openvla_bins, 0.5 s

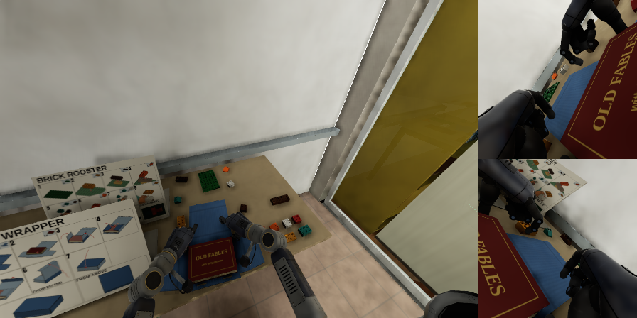R -48 306 690, -35 53 77, -70 -70 16, 36, tips 14 12 113, 15 83 115, 6 43 74, -10 40 66, -21 39 59. L -203 329 661, -7 37 93, -41 84 -36, 36, tips 15 -12 113, 15 -83 114, 6 -44 74, -10 -40 66, -21 -39 60. Base. Camera 1444, 0 -79 -61

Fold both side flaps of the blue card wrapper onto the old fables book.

127 128 125 128 123 123 106 128 127 128 128 128 128 128 128 128 128 128 128 128 128 128 126 132 119 128 128 128 117 128 129 128 128 128 128 128 128 128 128 128 128 128 128 128 128 128 128
